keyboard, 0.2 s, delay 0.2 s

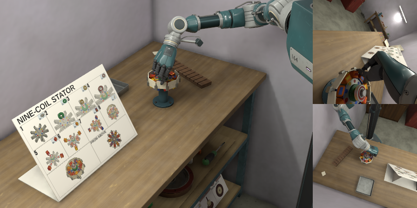R 15 916 1543, -29 96 -4, -18 -10 -98, 0, tips 16 40 125, 17 53 126, 7 44 64, -10 42 57, -22 41 53. Base. Camera 1858, -1 55 83, 100 1 0

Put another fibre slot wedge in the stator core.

> f1
